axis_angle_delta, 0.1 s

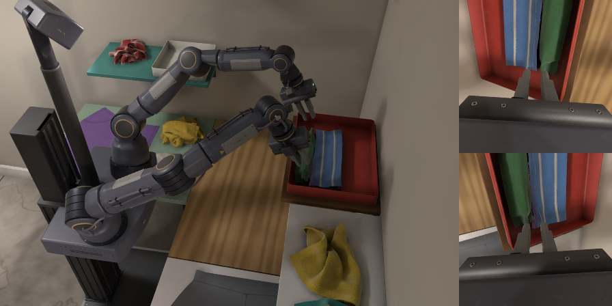R 698 14 1226, 47 7 -88, 88 -5 47, 17. L 710 236 1225, 46 -13 -88, -88 5 -47, 17. Base. Camera 647 -918 2154, -13 70 -70, 99 16 -2

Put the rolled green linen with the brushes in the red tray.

right position: -0.4 -0.2 1.1; rotation: -0.16 -0.99 0.00 0.7; gripper: 3.4
left position: -0.4 0.3 1.2; rotation: -0.49 -0.87 -0.01 0.7; gripper: 3.4
base: 0.0 0.0 0.0
